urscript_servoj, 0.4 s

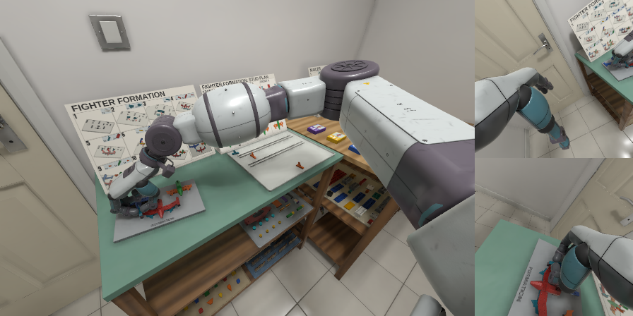R joints 134 42 -106 111 97 -41 -8, 679 2 21, -1 1 -100, 28 96 1, 0, tips 24 46 132, 27 70 135, 9 55 78. L joints 117 86 -52 137 82 -87 51, 541 346 244, 0 0 -100, -100 0 0, 119, tips 22 14 152, 30 -130 154, 6 -130 154. Torso joints 284. Base. Head -34 36. Camera 250 -49 449, 68 -45 -58, -55 -83 0
servoj([2.3317, 0.7327, -1.8466, 1.9401, 1.6987, -0.7104, -0.1455]) # right
rq_move(255) # right
set_thumb([0.024, 0.046, 0.132]) # right
set_index([0.027, 0.070, 0.135]) # right
set_middle([0.009, 0.055, 0.078]) # right
servoj([2.0496, 1.4957, -0.9108, 2.3997, 1.4371, -1.5210, 0.8890]) # left
rq_move(0) # left
set_thumb([0.022, 0.014, 0.152]) # left
set_index([0.030, -0.130, 0.154]) # left
set_middle([0.006, -0.130, 0.154]) # left
set_torso([0.284])
set_base([0.000, 0.000, 0.0000])
set_head([-0.5872, 0.6234])

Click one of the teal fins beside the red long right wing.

servoj([2.3403, 0.7308, -1.8583, 1.9400, 1.7030, -0.7031, -0.1460]) # right
set_thumb([0.024, 0.043, 0.132]) # right
set_index([0.026, 0.073, 0.135]) # right
servoj([2.0514, 1.4949, -0.9094, 2.3991, 1.4385, -1.5229, 0.8887]) # left
set_torso([0.283])
set_base([0.000, 0.000, -0.0001])
set_head([-0.5847, 0.6237])
